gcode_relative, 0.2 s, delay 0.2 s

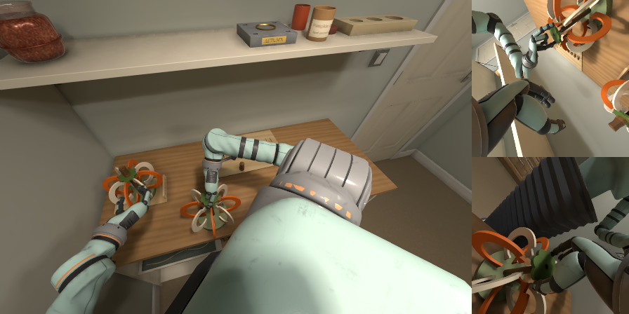R 282 -276 178, 20 14 -97, -57 82 1, 37, tips 13 8 104, 13 78 106, 5 38 53. L 411 -109 305, 90 -36 -25, 38 92 2, 35, tips 12 -15 104, 18 -63 105, 3 -63 105. Base. Head -57 49. Camera 35 -67 750, 36 -55 -76, -84 -55 0

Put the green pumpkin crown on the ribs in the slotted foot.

T1 G91 G1 X0.8 Y-0.1 Z-3.4 A0.0 B0.0 C0.0 S21.4
T2 G91 G1 X0.0 Y0.0 Z0.0 A0.0 B0.0 C0.0 S35.6
